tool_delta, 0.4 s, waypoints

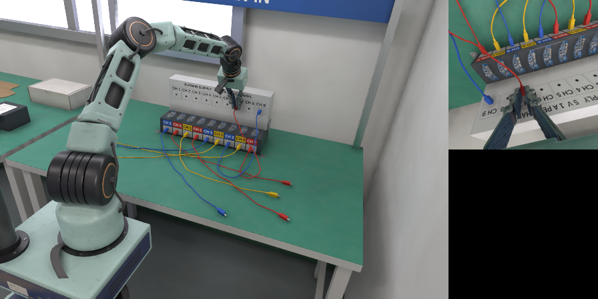R 78 504 1223, 17 87 47, -94 0 35, 11. Base. Camera 674, 3 50 86, 100 -6 0

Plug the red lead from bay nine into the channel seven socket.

R500500499500500500515 B499500500
